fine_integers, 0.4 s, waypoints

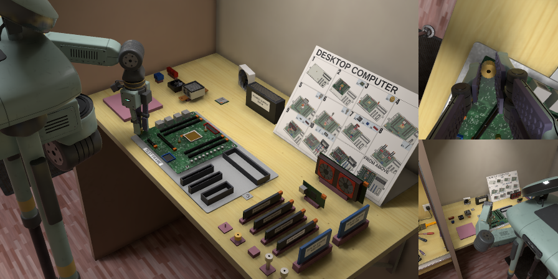R 488 147 893, 0 -1 -100, 89 45 -1, 16. Base. Camera -71 -976 1761, 48 65 -60, 80 -59 0
48774,14668,89261,16397,26739,-140,1562,0,0,0

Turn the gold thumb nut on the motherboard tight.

48830,14752,89260,24440,19595,-162,992,-22,7,-1
